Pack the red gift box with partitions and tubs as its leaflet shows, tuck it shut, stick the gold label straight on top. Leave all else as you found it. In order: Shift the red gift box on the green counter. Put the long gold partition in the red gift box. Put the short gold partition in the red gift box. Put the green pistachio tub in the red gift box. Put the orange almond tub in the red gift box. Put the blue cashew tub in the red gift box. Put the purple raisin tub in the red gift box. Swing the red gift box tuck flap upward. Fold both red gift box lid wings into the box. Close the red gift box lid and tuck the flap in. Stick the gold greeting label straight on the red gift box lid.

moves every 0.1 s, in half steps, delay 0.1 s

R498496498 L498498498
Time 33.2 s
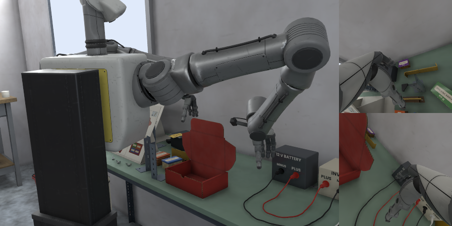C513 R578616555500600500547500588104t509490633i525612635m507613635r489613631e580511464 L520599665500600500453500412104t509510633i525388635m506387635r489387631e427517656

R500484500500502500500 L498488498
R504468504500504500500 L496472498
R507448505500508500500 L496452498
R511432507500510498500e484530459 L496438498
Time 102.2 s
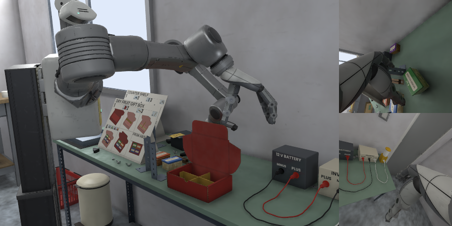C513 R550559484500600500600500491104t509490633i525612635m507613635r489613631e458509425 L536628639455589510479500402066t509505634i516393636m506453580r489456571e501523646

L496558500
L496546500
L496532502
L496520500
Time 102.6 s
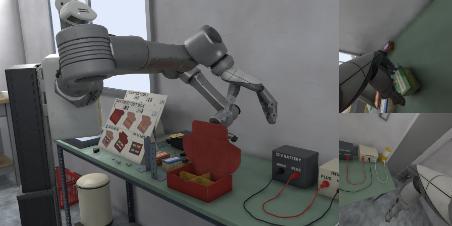C513 R550559484500600500600500491104t509490633i525612635m507613635r489613631e458509425 L536640639456589510478500402066t509505634i516393636m506453580r489456571e502535646

L498510500
hold
hold
hold
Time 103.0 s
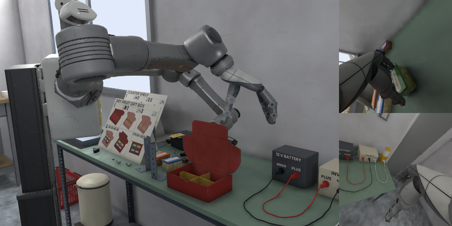C513 R550559484500600500600500491104t509490633i525612635m507613635r489613631e458509424 L536643639456589510478500402066t509505634i516393636m506453580r489456571e502537645

Lt500497500i500503500
Lt501494500i500507500
Lt501491500i500509500
Lt502490500i500510500
Lt500497500i500502500m500500499
Lt500493501i501507501m500500497r500500498
Lt500488501i501513501m500500496r500500497
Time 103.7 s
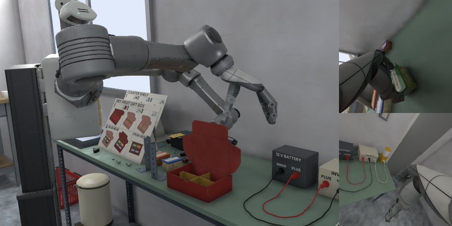C513 R550559484500600500600500491104t509490633i525612635m507613635r489613631e458509425 L536643639456589510478500402054t511497634i516401636m506453580r489456571e502537645

Lt500487501i501514501r500500497
Lt500486500i500514500m500500497r500500497
Lt500486500m500500497r500500497
Lt500486500m500500497r500500497
Lt500486500m501500497r500499497
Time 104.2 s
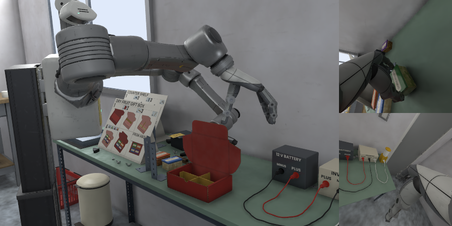C513 R550559484500600500600500491104t509490633i525612635m507613635r489613631e458509425 L536643639456589510478500402052t511496634i516403636m506453575r489456567e502537645

Lt500486500m501500497r500499497
L498492502t500486500m500500497r500499497
L498482502t500486500m500500497r500499497
L498466500t500486500m500499497
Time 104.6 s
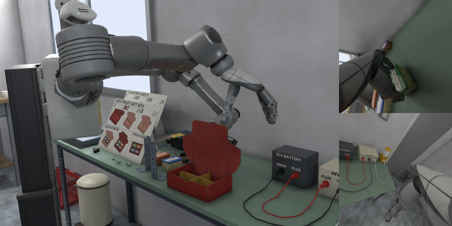C513 R550559484500600500600500491104t509490633i525612635m507613635r489613631e458509425 L536643639456589510478500402052t511496634i516403636m507453571r489455563e502537645

L498448500t500486500r500499498
L496430500t500486500m500499499
L498414502t500486500
L498402502t500486500
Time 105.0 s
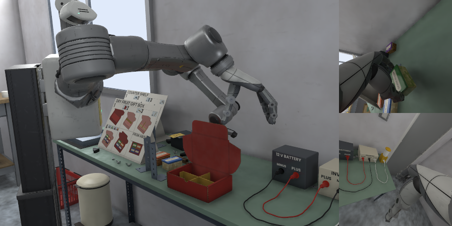C513 R550559484500600500600500491104t509490633i525612635m507613635r489613631e458509424 L536632639457589510478500403052t511496634i516403636m507452568r489454560e501528648

L498398502500500502500t500486500
L498394502t500486500
L498394500t500486500
L498394500t500486500
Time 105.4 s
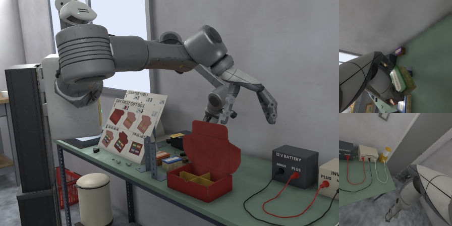C513 R550559484500600500600500491104t509490633i525612635m507613635r489613631e458509425 L536611639456589510478500403052t511496634i516403636m507452568r489454560e499512652

L496394502t500486500
L496394502t500486500e478436500
L498398502t500486500e479440494
L498408500t500486500
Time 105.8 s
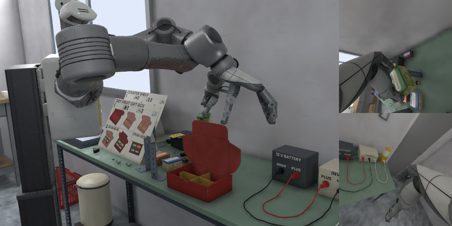C513 R550559484500600500600500491104t509490633i525612635m507613635r489613631e458509424 L536588639456589510478500403052t511496634i516403636m507452568r489454560e493496654

L498420500t500486500
L498438502t500486500
L498456502t500486500
L496474502t500486500
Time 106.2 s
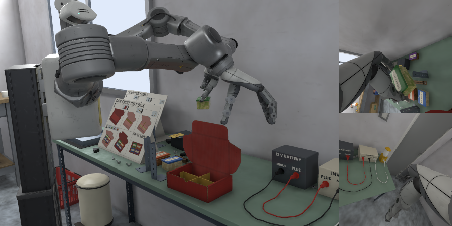C513 R550559484500600500600500491104t509490633i525612635m507613635r489613631e458509425 L536571639456589510478500403052t511496634i516403636m507452568r489454560e489486654

L496488502t500486500
Lt500486500
Lt500486500
Lt500486500
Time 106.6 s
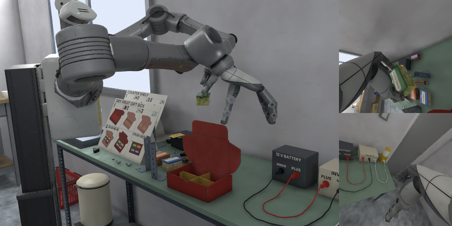C513 R550559484500600500600500491104t509490633i525612635m507613635r489613631e458509425 L536567639456589510478500403052t511496634i516403636m507452568r489454560e488485654

Lt500486500
L496498500500502500500t500486500
L496498496500508500500t500486500
L493498491500514500500t500486500
L491498485500522500500t500486500
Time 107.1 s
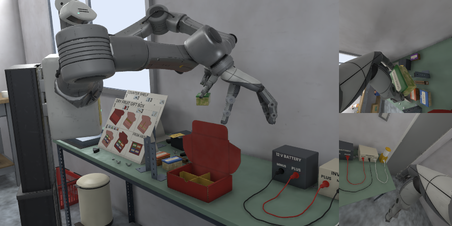C513 R550559484500600500600500491104t509490633i525612635m507613635r489613631e458509425 L536567638456589512475500403052t511496634i516403636m507452568r489454560e488484654

L490498479500528500500t500486500
L488498475500534498500t500486500
L486498475500536498500t500486500
L486496475498538500500t500486500
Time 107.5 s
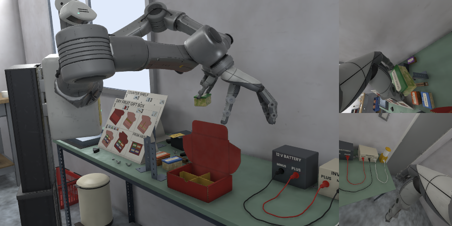C513 R550559484500600500600500491104t509490633i525612635m507613635r489613631e458509425 L535568634459589521456501410052t511496634i516403636m507452568r489454560e487481653

L487496473498538500500t499486500
L487498473500538500500t499486500
L485498473500538500500t499486500e491482491
L485498473500538500500t499486500
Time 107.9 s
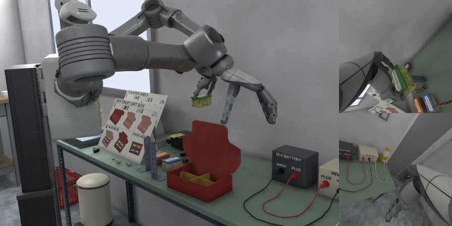C513 R550559484500600500600500491104t509490633i525612635m507613635r489613631e458509425 L533567629467589531432500427052t511496634i516403636m507452568r489454560e484477652

L485498473500536500500t499486500
L486498475498536500500t499486500
L486498475498538500500t499486500
L486498475498538498500t499486500
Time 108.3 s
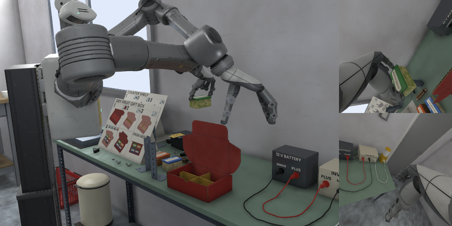C513 R550559484500600500600500491104t509490633i525612635m507613635r489613631e458508425 L531568623477589540414500449052t511496634i516403636m507452568r489454560e482473652

L486498475500538498500t499486500
L486496475500538500500t499486500
L484498475498536500500t499486500i501513500
L484498475498536500500t499486500
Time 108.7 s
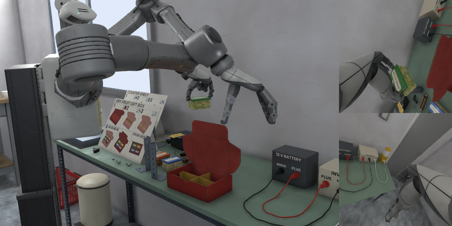C513 R550559484500600500600500491104t509490633i525612635m507613635r489613631e458508425 L529567617490589545403501476052t511496634i516403636m507452568r489454560e479471653

L486498475500538500500t499486500e491490507
L486498477500538500500t499486500e489492509
L484498477500538500500t499486500e489496515
L484498477498538500500t499486500e490498517
